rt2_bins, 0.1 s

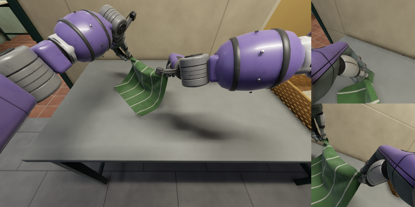R 606 -50 166, 40 21 -89, 92 -10 39, 0, tips 14 44 124, 20 53 126, 3 47 125, -12 47 121. L 767 139 168, 27 -36 -89, -66 -75 10, 0, tips 17 -46 125, 22 -56 127, 3 -51 127, -13 -47 122. Base. Head 0 49. Camera 178 0 464, 66 0 -75, 0 -100 0

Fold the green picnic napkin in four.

0 128 128 128 126 128 128 255 128 128 128 128 128 128 128 128 128 128 128 128 128 128 127 128 128 128 255 128 128 128 128 128 128 128 128 128 128 128 128 128 128 128 128 128
